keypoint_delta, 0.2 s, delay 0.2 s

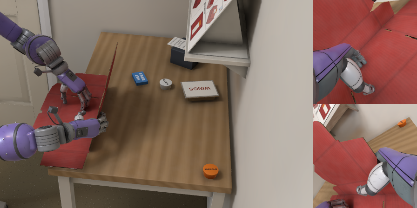R -174 1001 1176, 4 30 95, 99 10 -7, 45, tips 15 17 124, 21 77 125, 4 76 125, -12 77 121. L -268 1093 1345, -4 100 2, -94 -4 35, 61, tips 15 -9 124, 21 -86 125, 4 -84 125, -12 -85 122. Base. Camera 1892, 3 63 78, 100 -4 0

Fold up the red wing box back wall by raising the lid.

R539490467487540481487544483t500500501i499500500m500501500r500500500 L500508500492498503500502500t500499500i500502500m500497502r500500500 B500500500
